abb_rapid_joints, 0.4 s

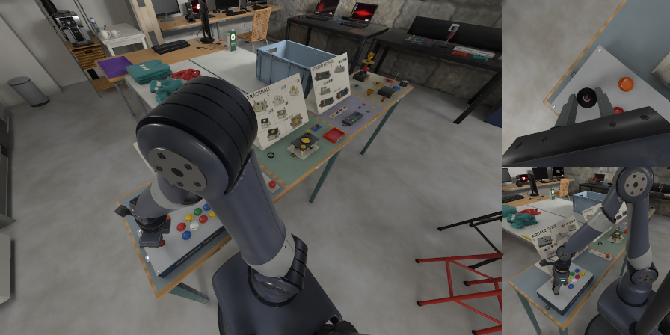R joints -41 25 112 18 26 140, 343 284 109, 14 30 -95, 91 -41 0, 36. Torso joints 510. Camera 7 115 711, 55 -33 -76, -51 -86 0
MoveAbsJ [-40.7,25.0,112.4,17.8,26.3,140.0], vmax, fine, tool0;
g_MoveTo 36.1;
Set_torso [509.9];

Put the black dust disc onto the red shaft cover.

MoveAbsJ [-40.8,26.5,112.7,19.0,24.4,138.8], vmax, fine, tool0;
g_MoveTo 30.3;
